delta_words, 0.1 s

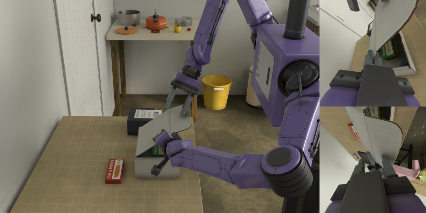R 53 594 1141, -40 79 -46, 90 44 -2, 51. L -5 673 1063, -32 33 89, 61 79 -7, 8. Base. Camera 816, 0 46 89, 100 0 0

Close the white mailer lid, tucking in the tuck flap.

R left 1 down 35 away 1 tipaway 0 open 1 L left 1 away 1 tipright 1 close 7 B500500500
